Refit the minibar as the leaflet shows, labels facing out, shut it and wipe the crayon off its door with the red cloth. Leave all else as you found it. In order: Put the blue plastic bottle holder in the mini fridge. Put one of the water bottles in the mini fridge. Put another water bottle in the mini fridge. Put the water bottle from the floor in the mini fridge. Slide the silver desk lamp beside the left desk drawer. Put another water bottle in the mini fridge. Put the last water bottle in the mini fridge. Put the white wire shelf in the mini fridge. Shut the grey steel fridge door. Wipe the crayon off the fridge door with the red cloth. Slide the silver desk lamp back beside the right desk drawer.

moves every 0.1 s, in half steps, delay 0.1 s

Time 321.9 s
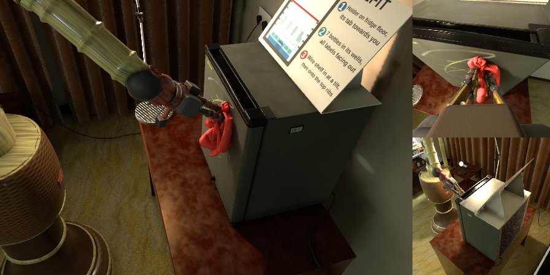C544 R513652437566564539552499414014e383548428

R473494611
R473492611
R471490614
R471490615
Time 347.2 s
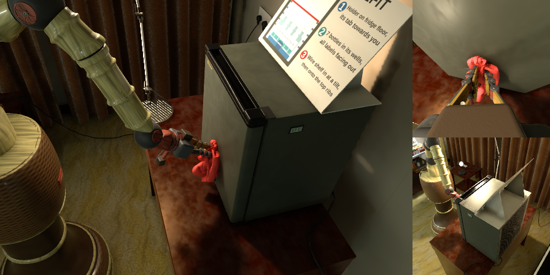C544 R512709443565565540553500415014e412575424

R535510402
R531508411
R524502443
R513496476
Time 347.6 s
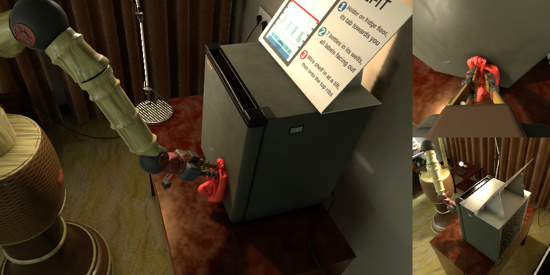C544 R517712425564564541553501415014e415580414

hold
hold
R504494509
R495498542
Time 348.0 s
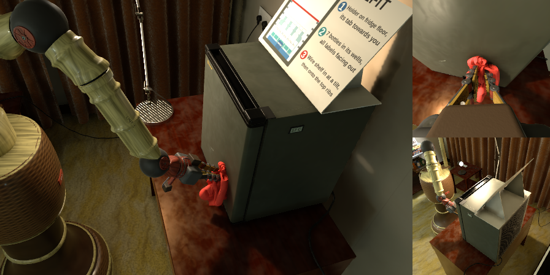C544 R517712425565565540552500415014e415580414

R484504580
R477506604
R476508608
R475508606
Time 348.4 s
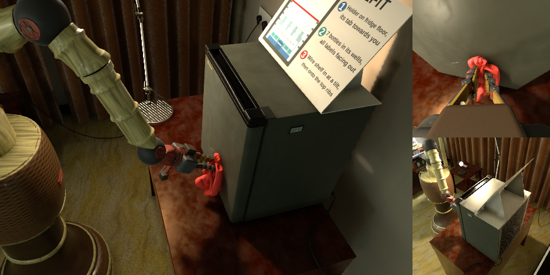C544 R512714442565565539552500414014e414579424

R475508606
R475506606
R479506593
R497506531
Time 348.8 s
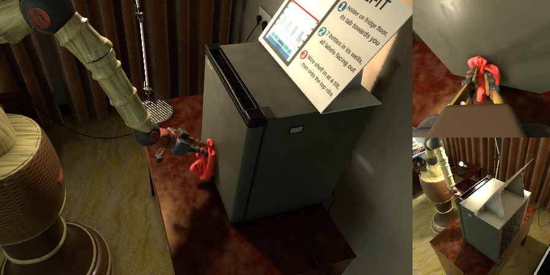C544 R507717462565565539552500414014e413578436

R516508463
R528508419
R532508406
R532506408
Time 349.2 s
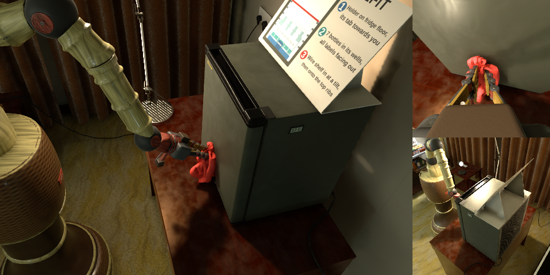C544 R510720451565565541553500415014e416582429

R525506424
R508506490
R488508562
R474510611
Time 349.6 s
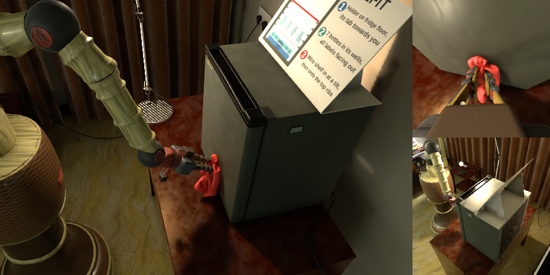C544 R512722444565564541553501415014e417584424

R473508621
R474506617
R475506606
R485502569
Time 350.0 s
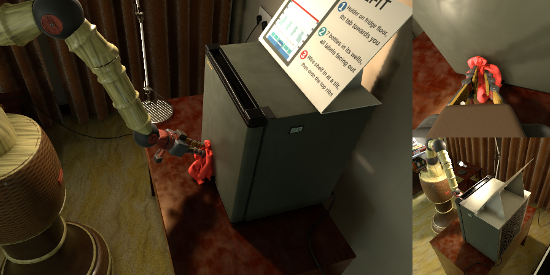C544 R505724467565565539552500414014e416584438

R497498530
hold
hold
hold
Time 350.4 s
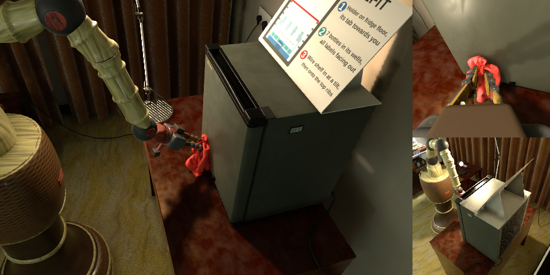C544 R504725473565564540552500415014e415584443

hold
hold
hold
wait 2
R485494495
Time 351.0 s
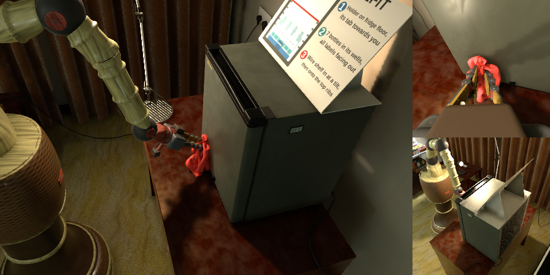C544 R504725473565564540552500415014e415584443

R461494491501500496500
R441494485507500486500
R431492485513500478500
R426478499515502476500
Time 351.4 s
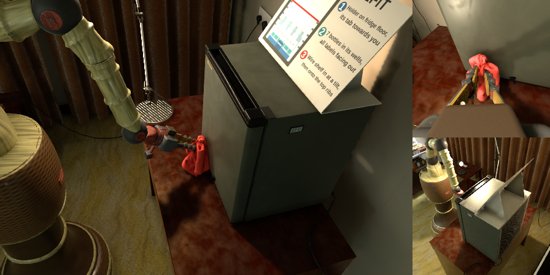C544 R494724471570557542552500415014e413584441

R425460522513506478500
R430444545507510486500
R438436560503512493500
R446432566500512498500
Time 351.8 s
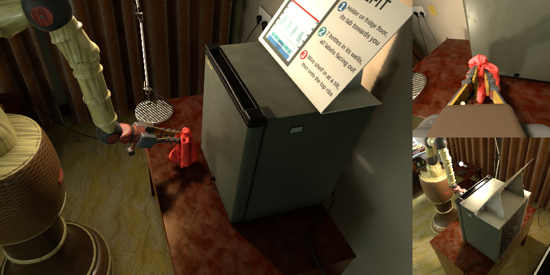C544 R480715478578547541546500411014e404579448

R446432566500512500500
R445432564500514500500
R445430562500514500500
R447432562500514500500
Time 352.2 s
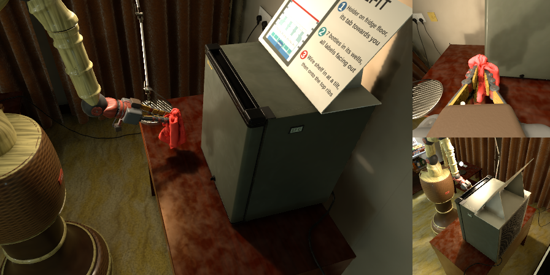C544 R470703490581548534539500408014e392570457

R447430564502512500500
R447432564500512500500
R447430564500512500500
R447432564500514500500
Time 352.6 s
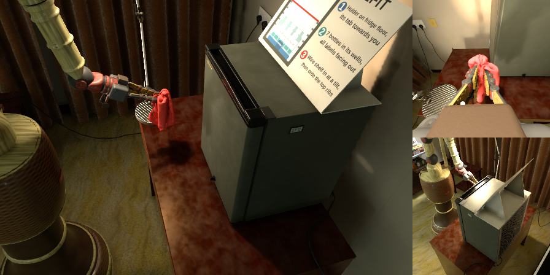C544 R458688505584548526530499404013e370557465

R447432564500514500500
R447430564500514500500
R449430563500512500500
R451432563500512500500
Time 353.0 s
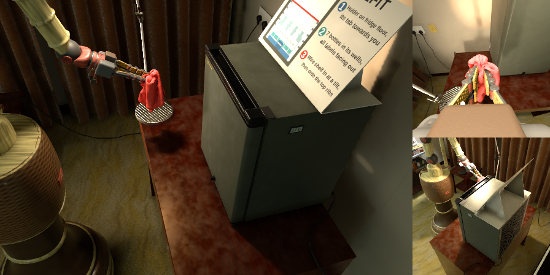C544 R447674519586548518520499402013e356549466

R454436558500512500500
R461448546500510500500
R473462533500508500500
R487480515
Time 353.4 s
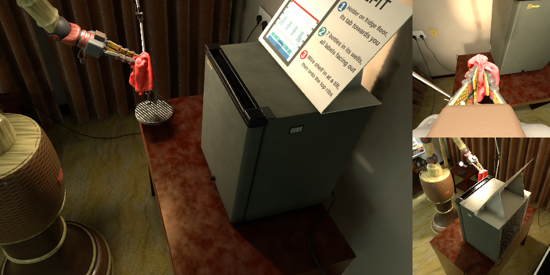C544 R439664529587548512514499401013e349545466

R497490505
hold
R499494496502502500500
hold
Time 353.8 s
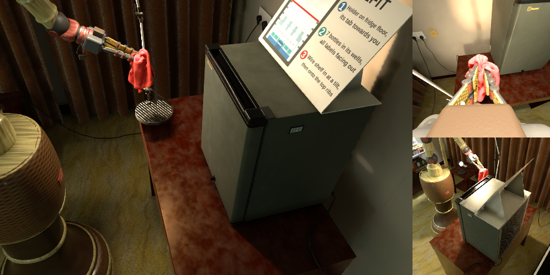C544 R439663530587548511513500401013e349545467

hold
hold
R500498498
R501498498
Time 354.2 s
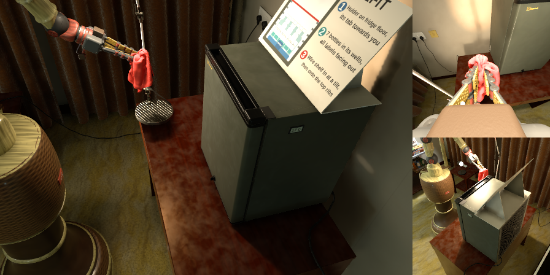C544 R439663530587548511513500401013e349545466

R501498496
hold
R499496496
hold
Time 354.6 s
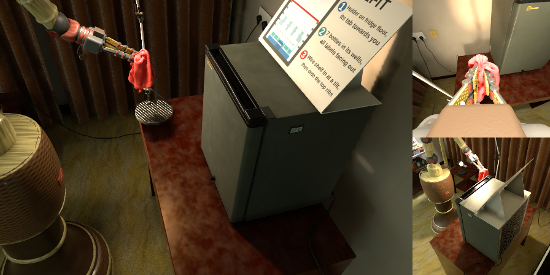C544 R439664529587548511513500401013e349545467

hold
hold
hold
hold
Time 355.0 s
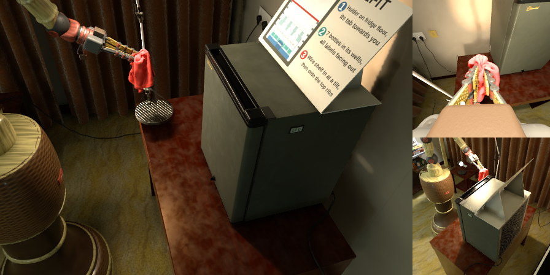C544 R439664530587548511513500401013e349545467

hold
hold
hold
hold
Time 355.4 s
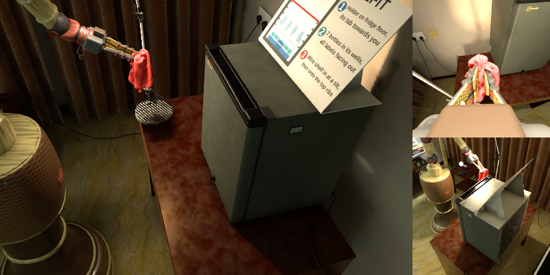C544 R439664530587548511513500401013e349545467

hold
hold
hold
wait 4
R515514503500498502500
